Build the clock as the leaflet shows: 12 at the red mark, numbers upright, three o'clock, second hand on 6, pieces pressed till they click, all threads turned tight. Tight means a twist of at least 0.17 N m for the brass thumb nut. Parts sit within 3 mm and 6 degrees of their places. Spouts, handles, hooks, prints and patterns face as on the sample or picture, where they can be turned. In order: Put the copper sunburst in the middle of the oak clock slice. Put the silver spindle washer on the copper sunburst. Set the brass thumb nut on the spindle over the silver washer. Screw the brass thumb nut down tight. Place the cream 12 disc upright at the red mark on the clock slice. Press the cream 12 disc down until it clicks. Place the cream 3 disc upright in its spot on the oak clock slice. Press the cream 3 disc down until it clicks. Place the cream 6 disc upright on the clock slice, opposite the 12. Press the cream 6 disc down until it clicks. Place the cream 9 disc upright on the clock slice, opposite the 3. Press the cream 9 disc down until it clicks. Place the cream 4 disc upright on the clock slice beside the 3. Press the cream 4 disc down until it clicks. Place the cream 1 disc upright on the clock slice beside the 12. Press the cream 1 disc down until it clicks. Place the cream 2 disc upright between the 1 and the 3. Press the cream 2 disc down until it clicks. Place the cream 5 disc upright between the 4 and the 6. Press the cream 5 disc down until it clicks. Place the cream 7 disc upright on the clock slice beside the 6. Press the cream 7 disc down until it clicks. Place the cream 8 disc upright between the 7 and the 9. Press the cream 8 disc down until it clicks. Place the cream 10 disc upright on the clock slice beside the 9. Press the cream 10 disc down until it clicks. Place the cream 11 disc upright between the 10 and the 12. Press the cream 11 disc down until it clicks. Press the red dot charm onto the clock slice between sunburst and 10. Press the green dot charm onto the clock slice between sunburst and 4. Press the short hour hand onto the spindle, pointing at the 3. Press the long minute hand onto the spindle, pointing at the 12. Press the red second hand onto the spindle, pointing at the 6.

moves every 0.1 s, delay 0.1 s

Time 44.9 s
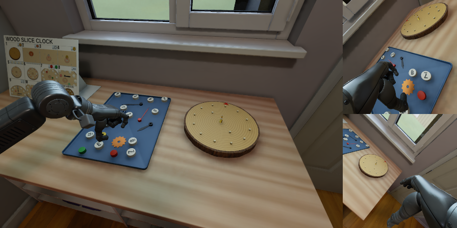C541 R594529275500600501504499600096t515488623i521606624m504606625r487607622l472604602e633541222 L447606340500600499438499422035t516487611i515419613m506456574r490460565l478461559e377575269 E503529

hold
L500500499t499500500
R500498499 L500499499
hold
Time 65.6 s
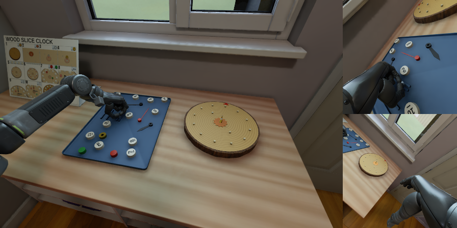C541 R595529273500600500504500600096t515488623i521606624m504606625r487607622l472604602e633542220 L438618377500600500433500426000t518462605i520448607m506457572r490460564l479461558e395572287 E503529

Lt500496501
Lt500496500
L500499499t500499500i500498500
Lt500506500i499492500
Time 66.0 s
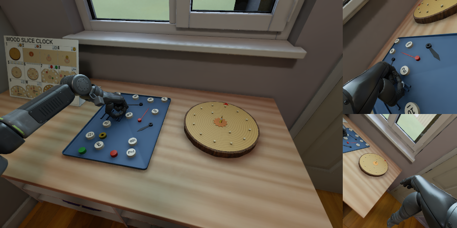C541 R595529273500600501504500600096t515488623i521606624m504606625r487607622l472604602e633542220 L438618377500600500433500426000t518459607i519448608m506457574r490460566l479461560e395572287 E503529

L500498499t500513500i498486500
L499497499t500514501i498487500
L499496500t500511501
L499495500t499504499
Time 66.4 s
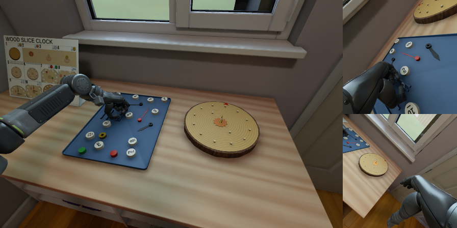C541 R595529273500600500504500600096t515488623i521606624m504606625r487607622l472604602e633542220 L438617376500600500433500426012t518472607i518434608m506457574r490460566l479461560e395572287 E503529

L500493499t500501499
L500490499
L499490499
L499492499
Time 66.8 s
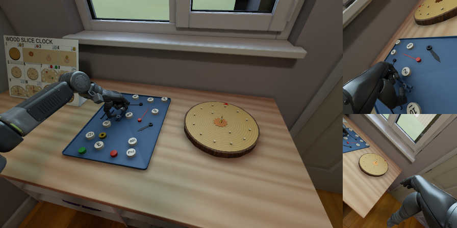C541 R595529273500600500504500600096t515488623i521606624m504606625r487607622l472604602e633542220 L438615377500600500433500426015t517474607i517433608m506457574r490460566l479461560e395571287 E503529

hold
hold
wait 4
L500498499500498501500
L499498498500495501500
